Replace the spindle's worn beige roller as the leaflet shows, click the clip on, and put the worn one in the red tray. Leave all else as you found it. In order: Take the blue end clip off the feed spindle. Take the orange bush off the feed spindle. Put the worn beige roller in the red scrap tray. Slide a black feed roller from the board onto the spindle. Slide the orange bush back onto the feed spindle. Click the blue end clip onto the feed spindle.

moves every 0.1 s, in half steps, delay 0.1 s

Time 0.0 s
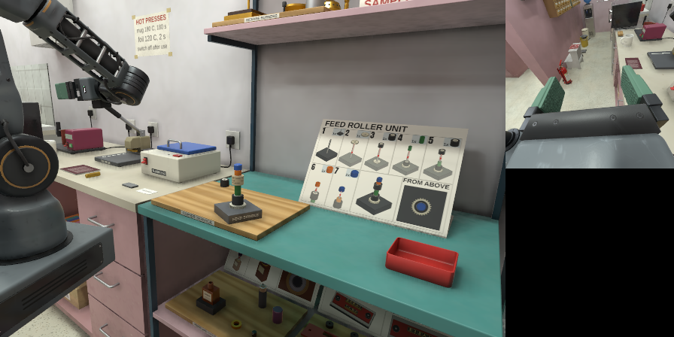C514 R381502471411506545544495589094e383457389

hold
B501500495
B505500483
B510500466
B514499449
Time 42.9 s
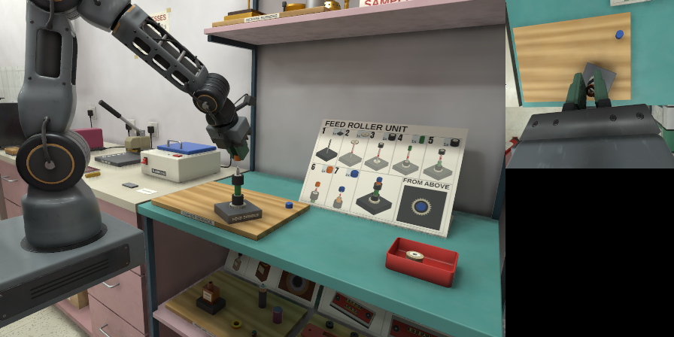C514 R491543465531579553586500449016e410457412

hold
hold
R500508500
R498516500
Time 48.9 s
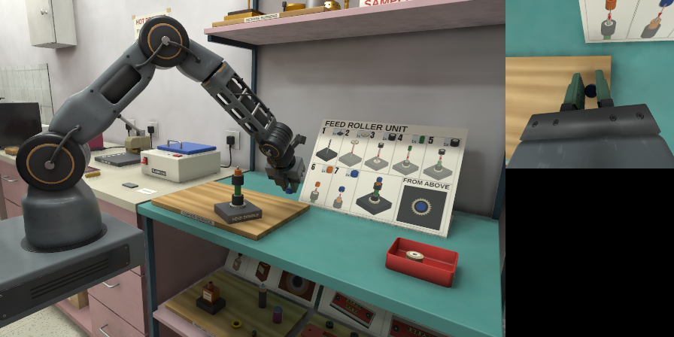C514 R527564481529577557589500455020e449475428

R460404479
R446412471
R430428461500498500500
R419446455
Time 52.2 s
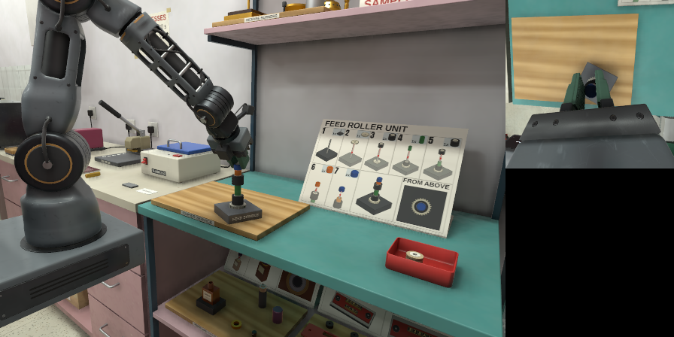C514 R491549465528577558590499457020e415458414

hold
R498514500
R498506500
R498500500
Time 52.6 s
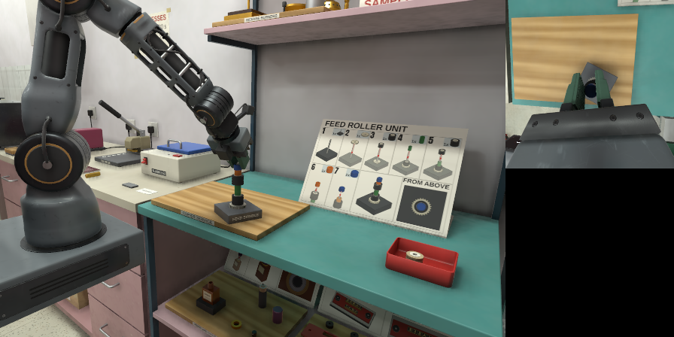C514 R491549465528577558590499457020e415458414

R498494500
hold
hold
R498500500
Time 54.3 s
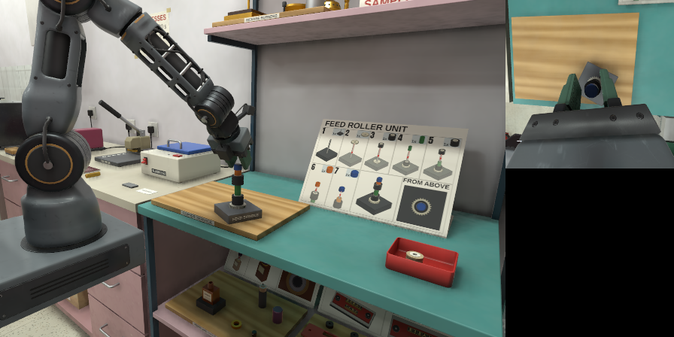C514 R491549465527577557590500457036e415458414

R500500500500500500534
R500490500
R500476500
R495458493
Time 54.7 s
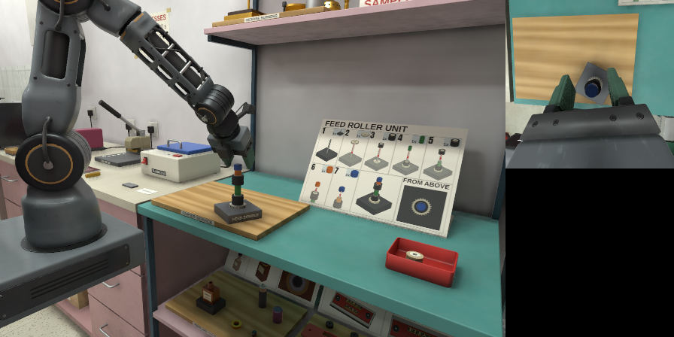C514 R491547465527577557590500457058e414458413

R488444480
R481436459
R473436440
R468442435
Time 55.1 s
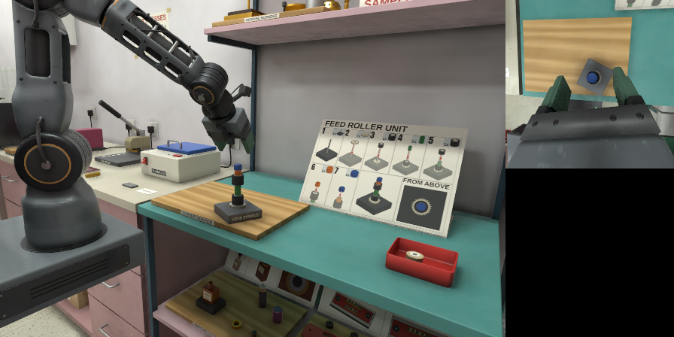C514 R488535459527577558590500457070e404457410

R469448438
R478460453
R486476468
R493488483
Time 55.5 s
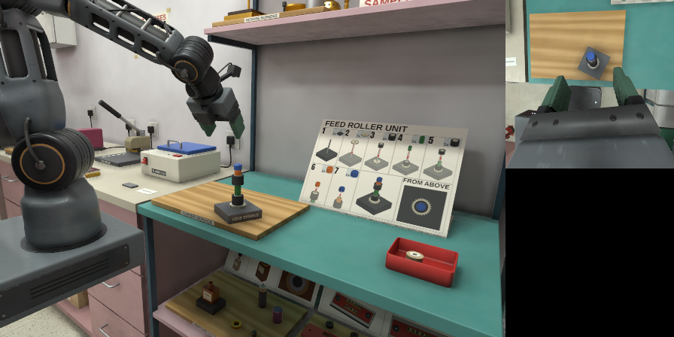C514 R482525447527577558590500457070e391458408

hold
hold
hold
hold
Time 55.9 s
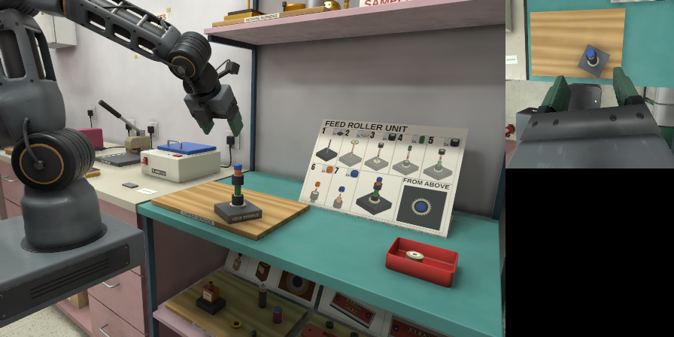C514 R482524446527577558591500458070e389458408

hold
hold
hold
hold
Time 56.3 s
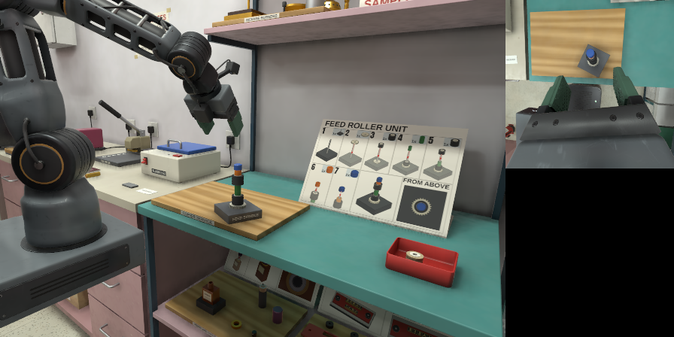C514 R482524446527577558591500458070e389458408

hold
hold
hold
hold
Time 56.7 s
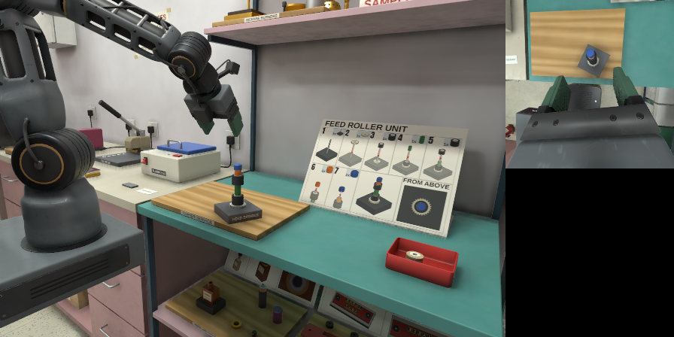C514 R482524446527577558591500458070e389458408

done
